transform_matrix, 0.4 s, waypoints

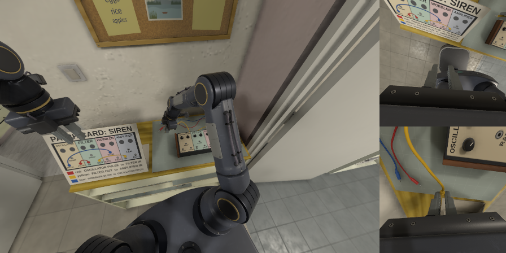R 543 -83 118, 10 32 -94, -99 4 -10, 9. L 374 206 430, 0 0 -100, 0 -100 0, 22. Base. Camera 43 -29 745, 58 -24 -77, -39 -92 0
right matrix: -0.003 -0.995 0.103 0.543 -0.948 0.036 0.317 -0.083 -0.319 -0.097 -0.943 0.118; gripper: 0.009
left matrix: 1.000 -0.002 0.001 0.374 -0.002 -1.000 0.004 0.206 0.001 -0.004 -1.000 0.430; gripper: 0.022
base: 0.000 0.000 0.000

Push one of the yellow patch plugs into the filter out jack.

right matrix: 0.110 -0.988 0.112 0.476 -0.988 -0.121 -0.093 -0.156 0.105 -0.100 -0.989 0.128; gripper: 0.000
